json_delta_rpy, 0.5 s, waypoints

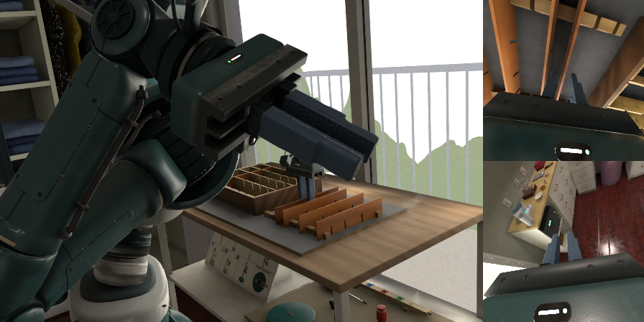R 124 -575 404, 59 -65 -48, -81 -53 -26, 15. L 466 315 55, 0 0 -100, -31 95 0, 22. Base. Camera -31 -857 479, 25 94 -23, 95 -28 -11

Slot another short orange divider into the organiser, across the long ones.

{"right": {"position": {"x": 0.1, "y": -0.1, "z": -0.2}}, "left": {"position": {"x": 0.0, "y": -0.4, "z": 0.1}, "grip": 0.00}, "base": {"forward": 0.0, "left": 0.2, "turn_left": 0.0}}
